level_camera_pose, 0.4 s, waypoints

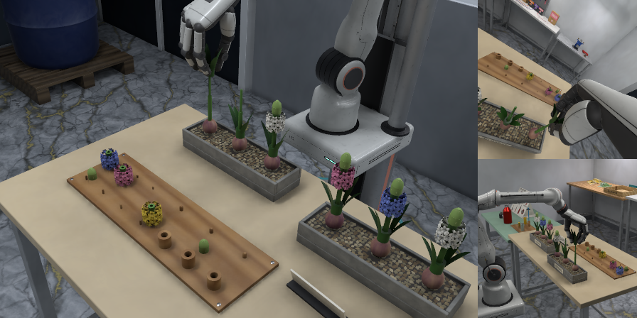R -52 520 1124, 0 100 1, -81 0 -59, 12, tips 22 50 176, 30 84 178, 6 83 178, -18 79 172, -39 81 155. Base. Camera 764, 2 58 81, 100 -3 0
R487630531500600501419500441012t500500500i500500500m500500500r500500500l500500500 B500500500

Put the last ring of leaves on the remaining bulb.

R487647531500600501419501441000t501508498i500496499m501497499
